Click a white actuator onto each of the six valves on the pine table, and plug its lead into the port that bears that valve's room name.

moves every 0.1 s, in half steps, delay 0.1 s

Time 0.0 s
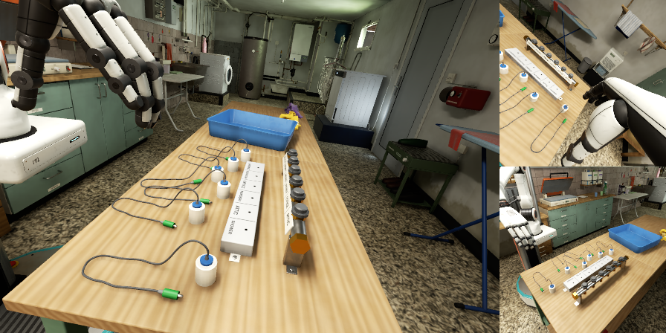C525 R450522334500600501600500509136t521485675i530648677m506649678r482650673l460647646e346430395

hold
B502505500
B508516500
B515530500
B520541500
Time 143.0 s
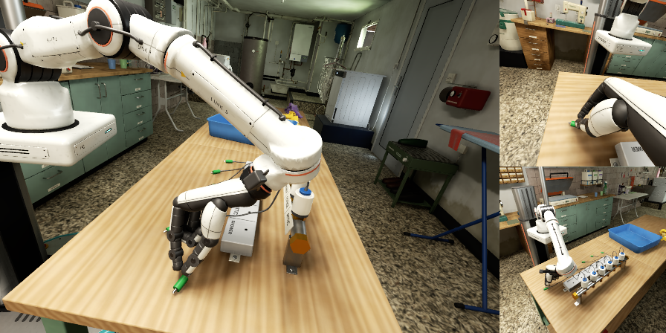C525 R483594336482591464411500545000t521559677i523579678m508562606r486557594l470555584e438497385

Rt500484500i499511500
Rt500486500i499511500
Ri499507500
hold
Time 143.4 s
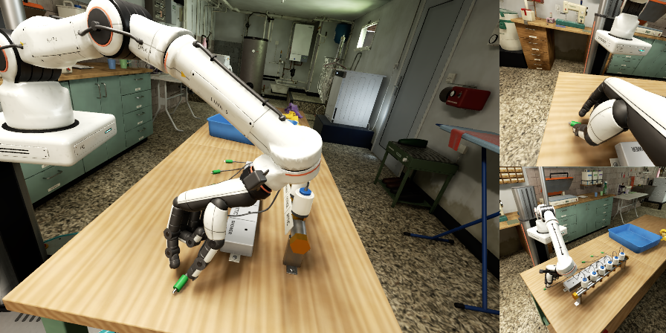C525 R483594336482591464411500545012t521543677i522590678m509562606r486557594l470555584e438497385

hold
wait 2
R499504501
R499514501
R496520501
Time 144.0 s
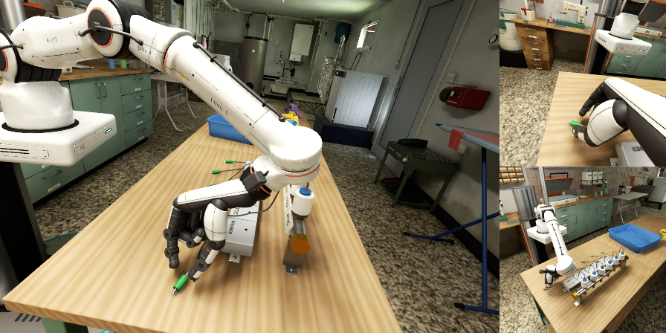C525 R483595336482591464411500545012t521542677i522590678m509562606r486557594l470555584e438497385

R497522500
R499520501
R497520503
R497514503500498500500
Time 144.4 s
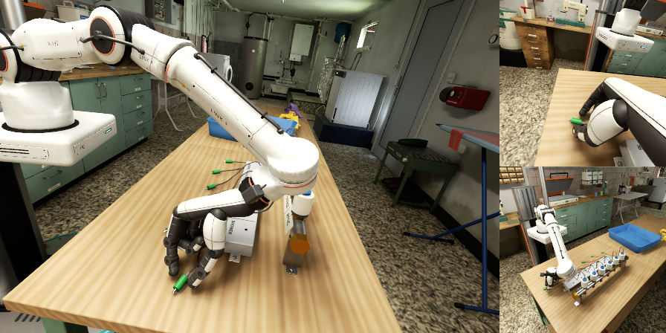C525 R483600336482591464411500545012t521542677i522590678m509562606r486557594l470555584e439500384

hold
hold
Rt499503500i500497500
Rt499505500i500495500
hold
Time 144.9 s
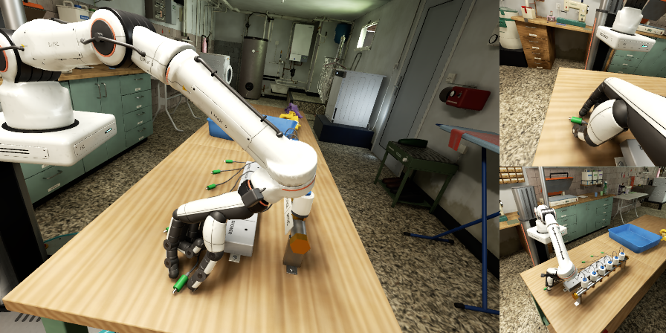C525 R483601336482591463410500545009t522544677i522588678m509562606r486557594l470555584e439501384

Rt500505500i501494500
Rt499505500i500495500
Rt499505500i501495500
Rt499506500i501494500
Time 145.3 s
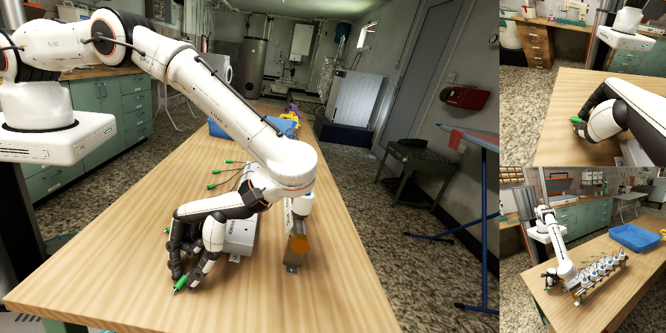C525 R483601336482591463410500544002t522548677i522582679m509562606r486557594l470555584e439501384

Rt499502499i500498499
Rt500509497i501493497m500500498r500500498l500500499
Rt500515495i502487495m500499495r500500496l500500496
Rt501520493i503484494r500500496l501501496
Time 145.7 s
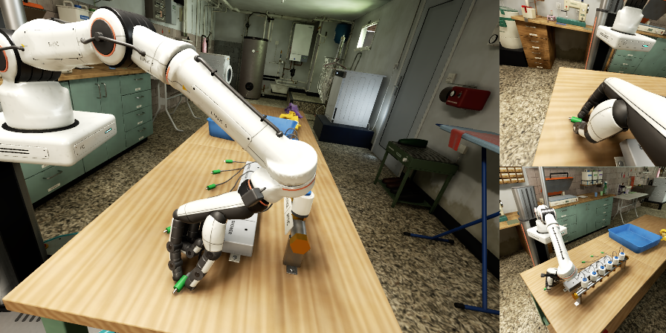C525 R483601336482591463410500544000t522549677i523580678m509562604r486557592l470556583e439501384

Rt501519494m500500495r500500496l501501496
Rm500500495r500500496l501501496
Rr500501496
Ri502484494m500500496r500501496l500501497
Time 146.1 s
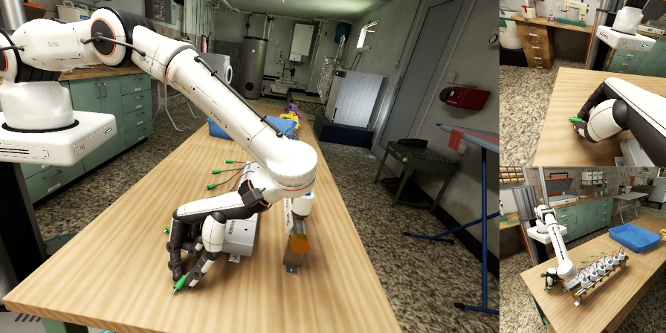C525 R483601336482591463410500544000t522550677i523580678m509561597r486557586l470557578e439501384

Rt501521493i503481493m500500496r500501496l500501497
R497496500t502524491i504478491m500500496r500501496l500501497
R497490500t502525491m500500496r500501496l500501497
R499482501t502521493i503481493m500501496r499501497
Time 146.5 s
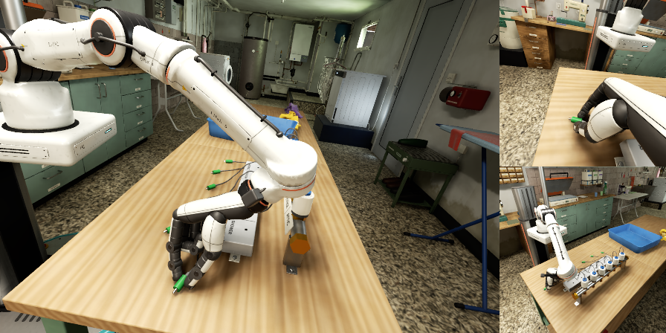C525 R483600336482591464410500544000t522551676i524580678m509562593r486559582l469558574e439501384

R499476501t501513496i501488496r499502498l500501498
R499468501t501511497i500490497m500502498
R497466503i501490497r500502499
R497478503
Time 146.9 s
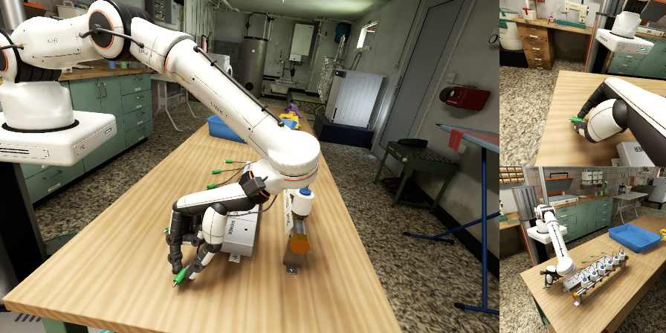C525 R483595336482591464410500544000t522550677i523580678m510563590r486560580l469559572e438498385

hold
hold
hold
R497482503510504491500t502513496i502488496
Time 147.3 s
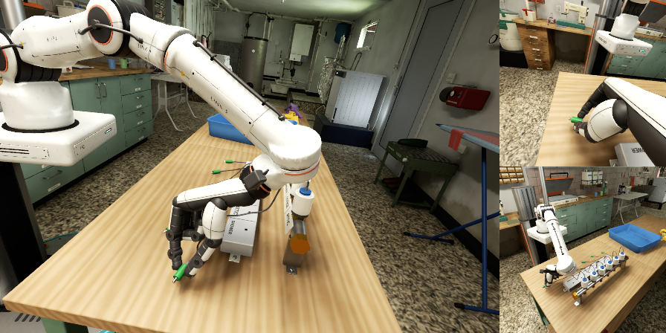C525 R483594336482591464410500544001t522550677i523580678m510564589r486561579l469559572e438496385

R498468507524510482500t502514496i502487496
R498460513534514472500t502516495i502485495
R502464523542514466500t503519494i503482493
R503466530545516460500t503522493i503479492
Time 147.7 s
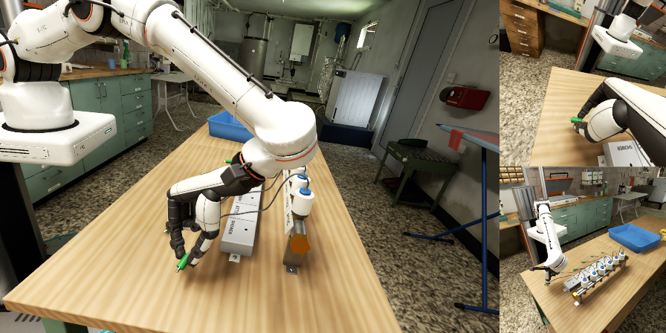C525 R484588340498599486415505553000t522551677i523580678m510564589r486561579l469559572e431484380

R502470536545520457500t504525491i504477490
R503476540544524456500t504528489i505474489
R505478544542526457500t504531488i505471487
R507482547541528458500
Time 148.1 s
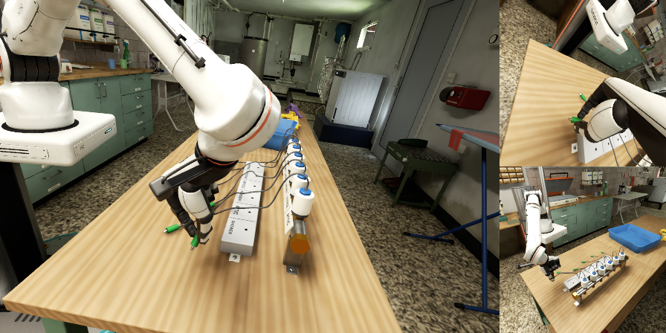C525 R486583348525596512426511567000t522551676i525579678m510564589r486561579l469559572e422473376

R507486550539532460500i502471487
R508488554538536461500t506529488
R509490559535540464500
R513492563532544466500t509530488
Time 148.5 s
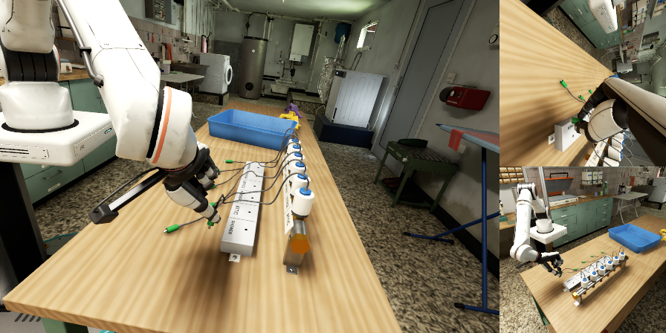C525 R491580360555579526449508586000t520551676i523579678m510564589r486561579l469559572e412464373

R516492566530548471500
R519492572524550476500
R523494574518550478500
R527500572509546484500
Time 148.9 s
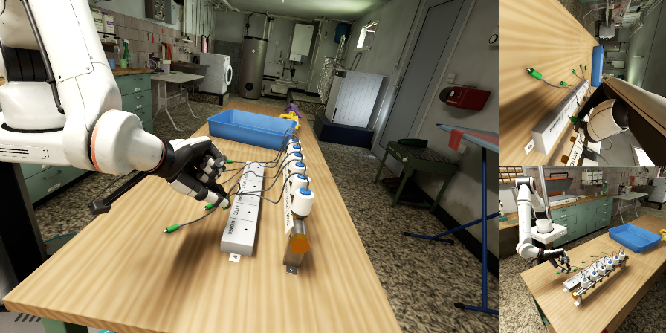C525 R497577375579561512488496599000t524551676i523579678m510564589r486561579l469559572e405454378

R531504571503542489500
R533506564502538493500
R530512548499532496500
R524516530497522497500
